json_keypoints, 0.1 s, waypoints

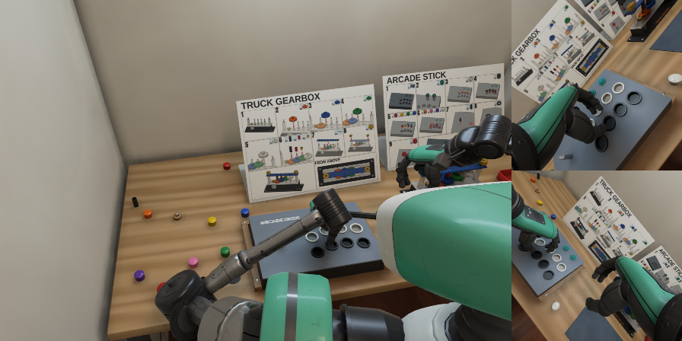R 500 -57 204, 0 0 -100, 79 61 0, 40, tips 15 19 124, 24 74 125, 6 74 125, -10 40 66, -22 39 59. L 453 122 83, 4 0 -100, -100 5 -4, 27, tips 15 -27 124, 24 -68 126, 6 -68 126, -10 -40 64, -21 -39 58. Base. Camera -183 212 789, 77 11 -63, 12 -99 -2
{"right": {"points": [500.1, -56.5, 324.3, 476.5, -75.1, 204.4, 523.8, -38.4, 204.3], "thumb": [15.0, 19.5, 124.3], "index": [23.6, 74.1, 125.3], "middle": [6.4, 74.5, 125.0], "ring": [-9.6, 40.4, 65.8], "little": [-21.6, 39.1, 59.1]}, "left": {"points": [448.7, 121.5, 203.2, 429.8, 122.8, 82.4, 476.4, 120.5, 84.1], "thumb": [14.9, -26.5, 124.3], "index": [23.6, -68.1, 125.7], "middle": [6.0, -68.3, 125.5], "ring": [-9.6, -40.4, 63.9], "little": [-21.0, -39.3, 57.9]}, "base": [0.0, 0.0, 0.000]}

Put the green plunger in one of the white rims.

{"right": {"points": [498.6, -56.7, 324.6, 475.7, -75.1, 204.5, 522.5, -38.7, 204.7], "thumb": [14.9, 18.8, 124.2], "index": [23.5, 74.3, 125.3], "middle": [6.4, 74.5, 124.9], "ring": [-9.6, 40.4, 65.3], "little": [-21.3, 40.0, 59.1]}, "left": {"points": [491.6, 145.1, 238.1, 462.5, 147.0, 118.0, 521.9, 144.0, 118.3], "thumb": [14.9, -19.6, 124.2], "index": [23.6, -74.5, 125.2], "middle": [6.0, -74.8, 125.5], "ring": [-9.6, -40.4, 65.7], "little": [-20.8, -39.4, 58.0]}, "base": [-0.5, 0.1, 0.000]}
